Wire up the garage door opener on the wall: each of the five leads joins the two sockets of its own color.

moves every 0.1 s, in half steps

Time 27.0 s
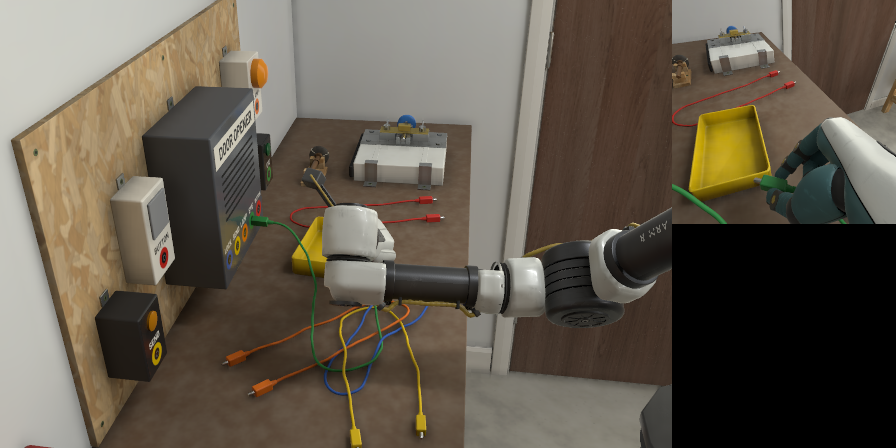C529 R499650501461579547575497567002t516535624i516558625m506545563r490543557l478541551e576627443

R549440595516486491500
R553464602516484491500
R559486609516482491500
R559500609514480490500t501508498i501493498
R559516609511478491500t501510497i501491497l501500499
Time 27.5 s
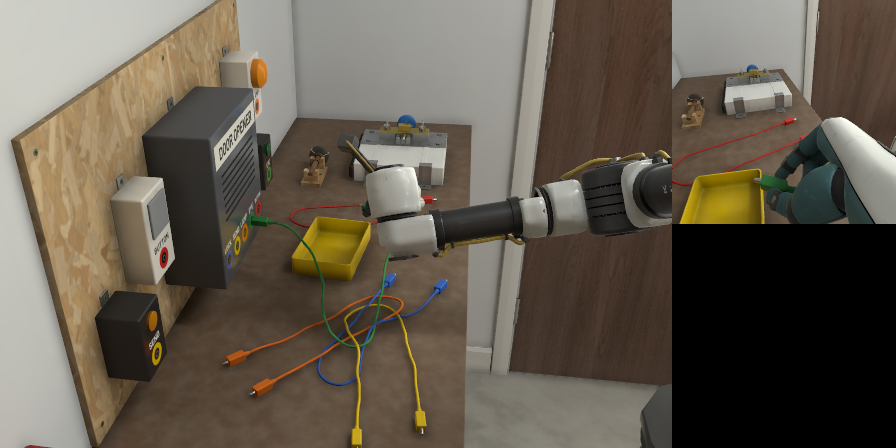C529 R512643527460576551564483575002t516535624i516558625m506544564r490543557l478541552e594606466

R557524607508476491500t501511496i502490496m500501499
R555526604506478492500t500513496i502488496r500500499l500500499
R553522600506478492500t500514495i502487495
R547512586505482493500t500516495i502486495
R542500570503486495500
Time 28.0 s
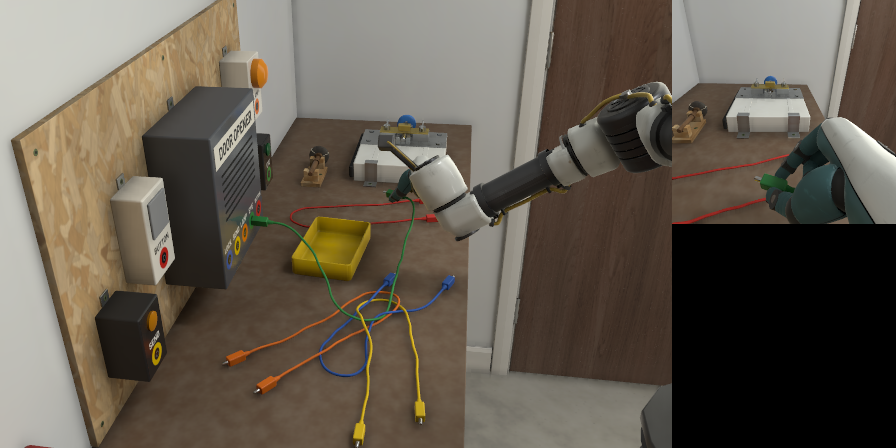C529 R525649553456576547547475584001t517535624i516558625m506545563r490543556l478541551e600587474

R526492540r500501500
Rt500513496i502487496m500500499
Rt500508498i502492498
Rt500506498i501493498
R503494495m500500501l501500501
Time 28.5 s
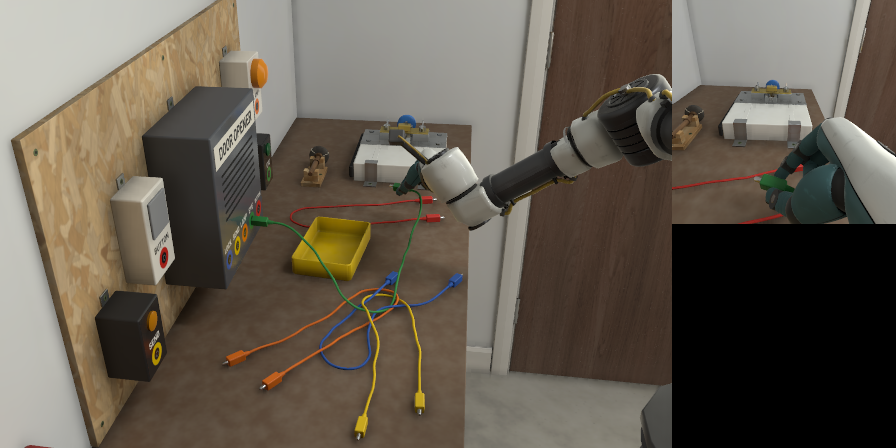C529 R528649558455576547544474586002t517535625i516558626m506545562r490543556l478541551e600585475

Rr500499501
Ri501494498
B499499501
B498495504
B496490509
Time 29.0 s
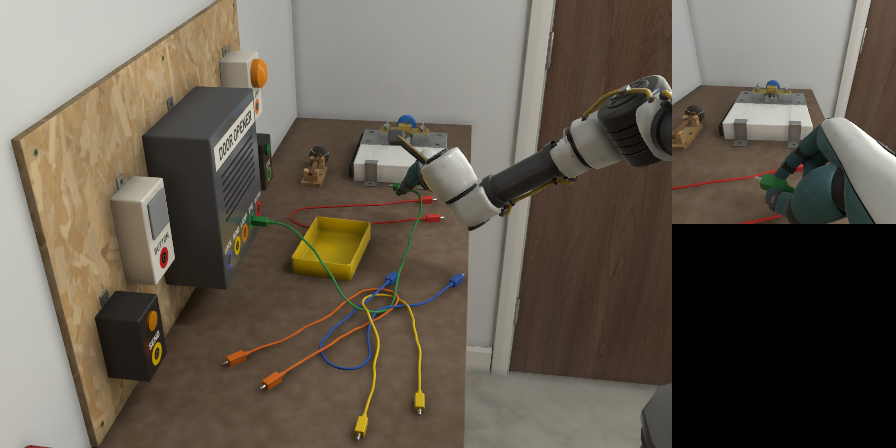C529 R527649558455576547544474586002t517535624i516558625m506545563r490542557l478541552e600585475

B493484513
B491479518
B489475521
B487472524
B486468527
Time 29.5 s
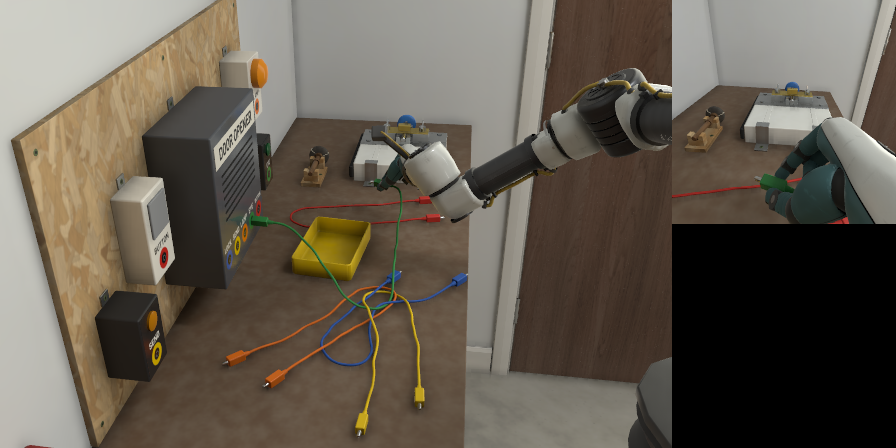C529 R517649565452576543538474589002t517535624i516558625m506545563r490542557l478541552e595586486

B486466529
B486465530
B485465530
B485466529
B486467528
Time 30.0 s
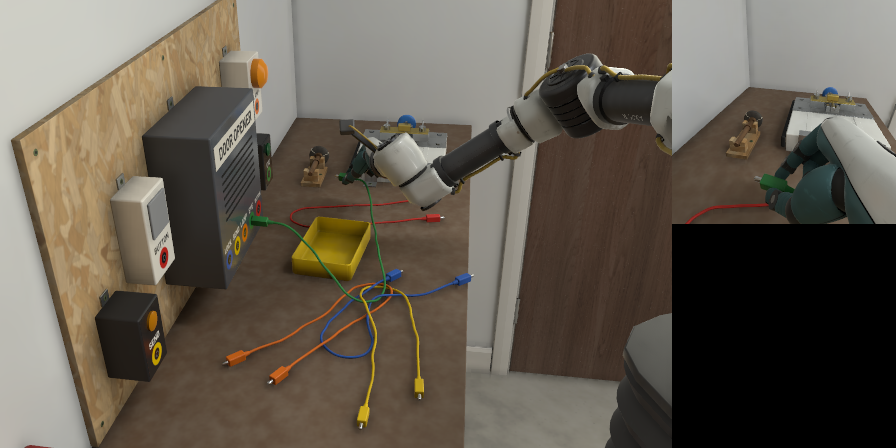C529 R500649573447576538528474592002t517535624i516558625m506545563r490542557l478541552e586585503

B487469526
B488472524
B490476521
B492481517
B493486512
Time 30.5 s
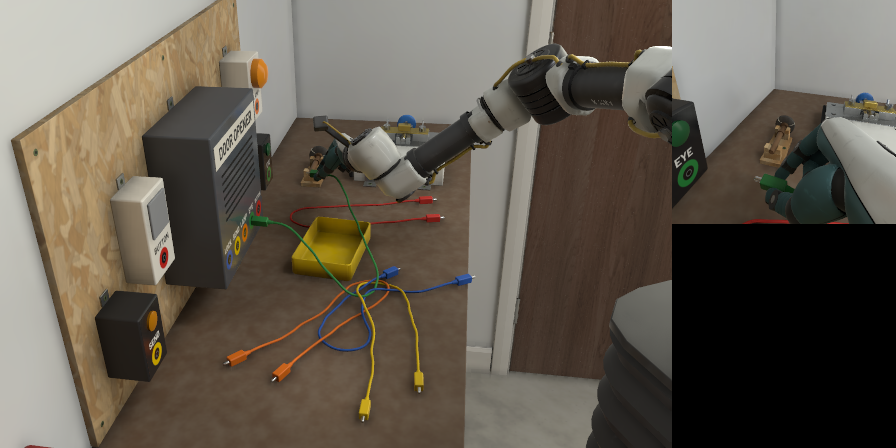C529 R486650578444576533520474594002t517535624i516558625m506545563r490542557l478541552e578585516

B496491507
hold
hold
hold
hold
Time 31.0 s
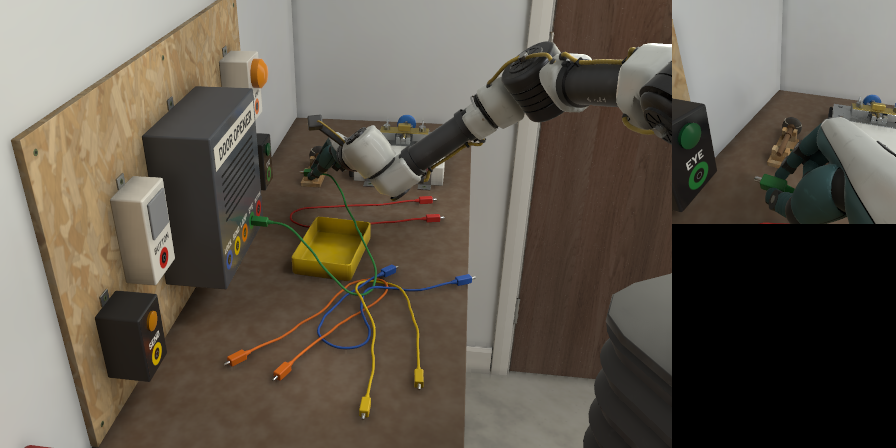C529 R484649578444576533519474595002t517535624i516558625m506545563r490542557l478541552e576585518

hold
hold
R496494492502500501500
R483492483
R470494484
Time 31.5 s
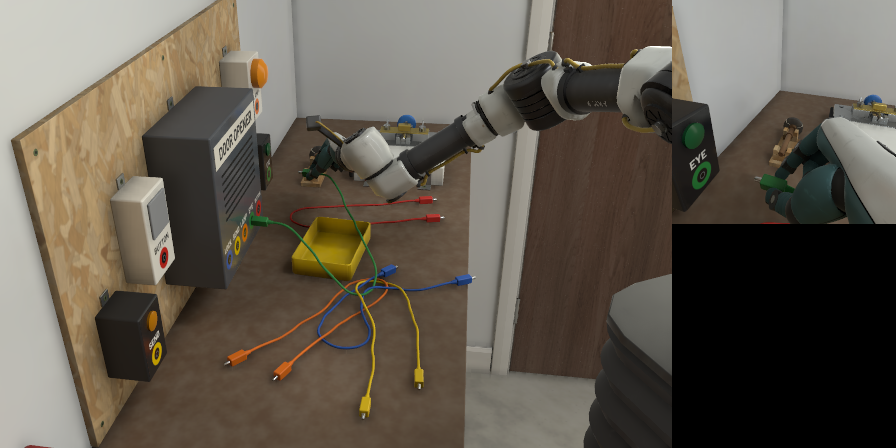C529 R482649577444576533519473594002t517535624i516558625m506545563r490542557l478541552e577590516

R464494489498498499500
R466496493t499508498i501492498m500499501
R473494496t499507498i501493498
R487496498
hold
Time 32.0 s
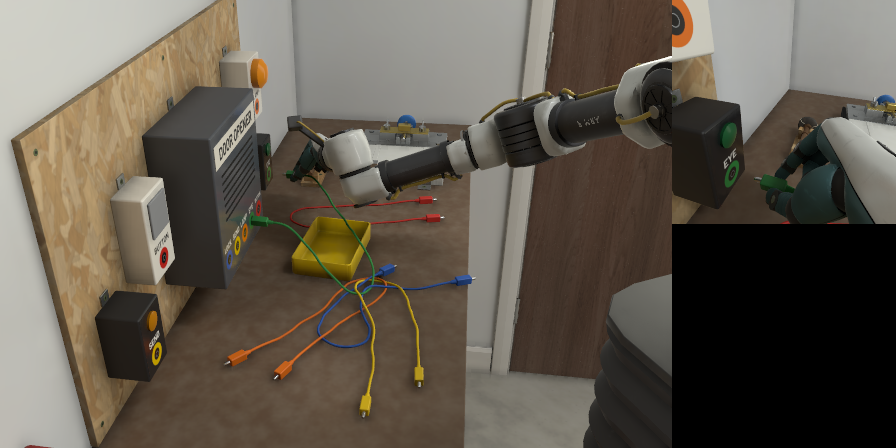C529 R475649576444577532518474595002t516535625i516558626m506544564r490542557l478541552e572603509

hold
hold
hold
hold
R503494495
hold
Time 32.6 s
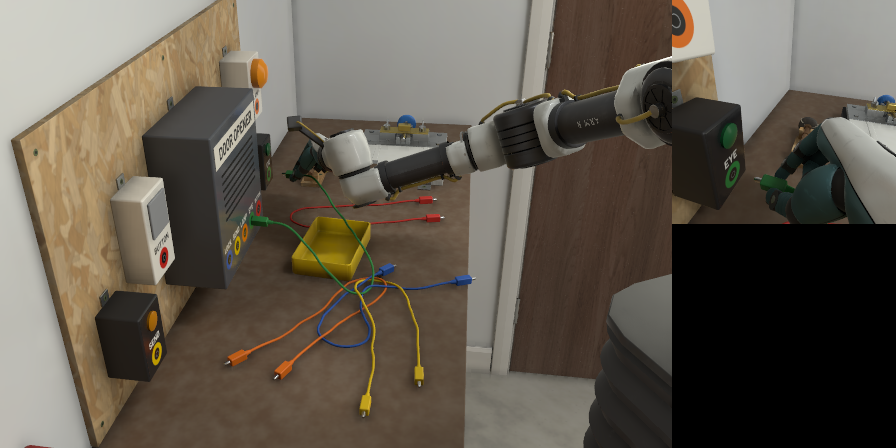C529 R475649576444576532518474595002t516535625i516558626m506544564r490542557l478541552e572603509

hold
R504494498
hold
hold
R495496497502498508500
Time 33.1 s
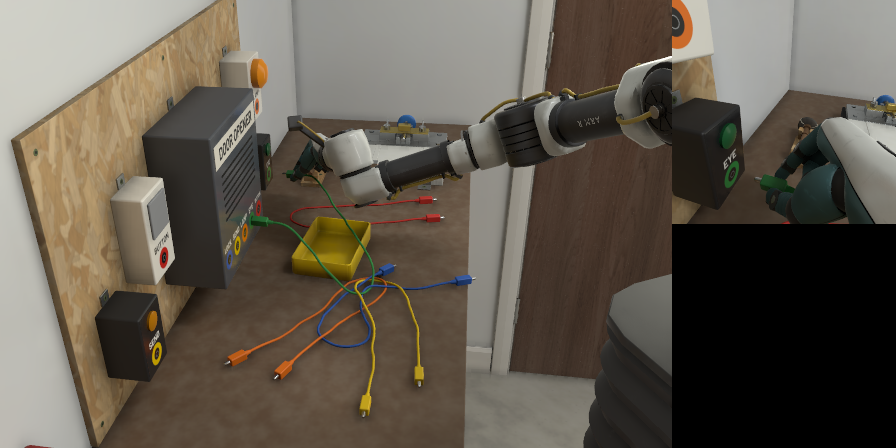C529 R475649576444576532519474595002t516535625i516558626m506544564r490542557l478541552e572602509

R489498498505498518500
R488502496506498523500
R488502496504498522500
R485500497503498514500
R486498500
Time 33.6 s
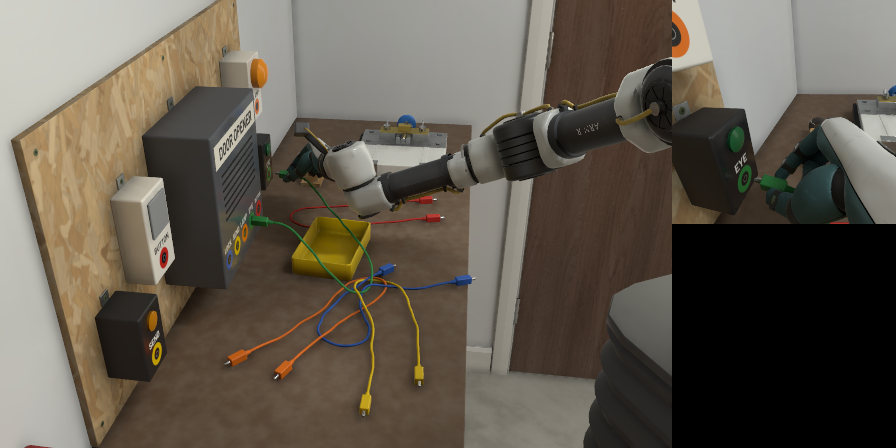C529 R471649577432566533521474594002t516535625i516558626m506544564r490542557l478541552e571607506

R487496498
R491494499
R494494498
R494496498
hold
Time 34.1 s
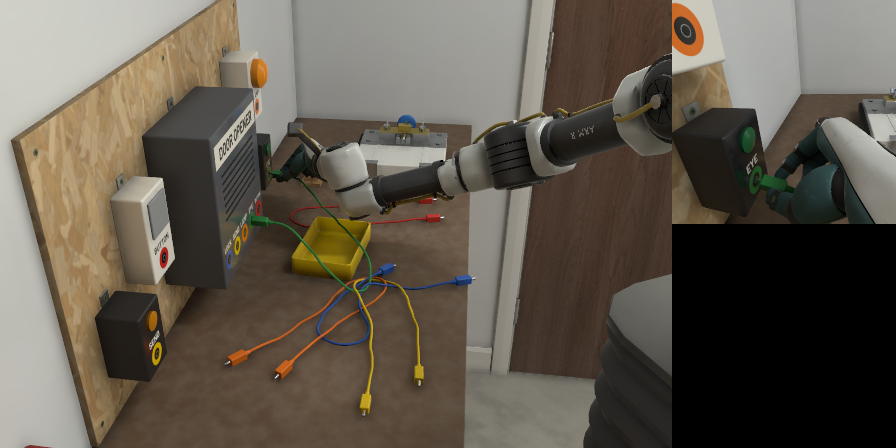C529 R468650577432566533521474594002t516535625i516558625m506544564r490542557l478541552e566610502

hold
Rt501508498i501492497
Rt502509497i502491496m500501499
Rt501507498i501493497
R505494496
